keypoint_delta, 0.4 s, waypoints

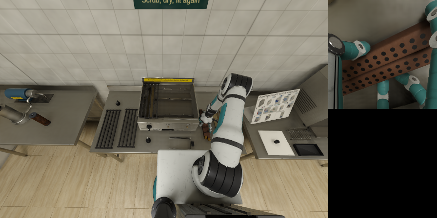R 366 1027 510, 0 100 2, -99 0 -14, 44, tips 0 -41 145, 90 -32 144, 14 23 144, -13 19 141, -111 -34 131. Base. Camera 1044, 0 84 54, 100 0 0

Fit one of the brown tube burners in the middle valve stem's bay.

R499500501504500498495499496t500499500i501500500m501500500r499500500l500500501 B500500500
